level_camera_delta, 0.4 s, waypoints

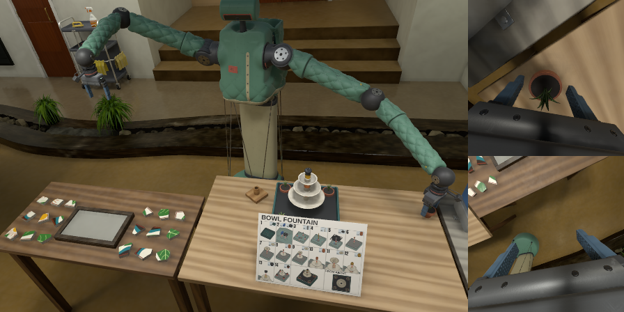R -772 720 1510, 0 100 0, -93 0 37, 110. L 828 1220 1040, -1 100 0, -84 0 -54, 80. Base. Camera 1263, -6 62 79, 100 9 0

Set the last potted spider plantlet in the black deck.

R500500500 L500500501499500500472 B500500500
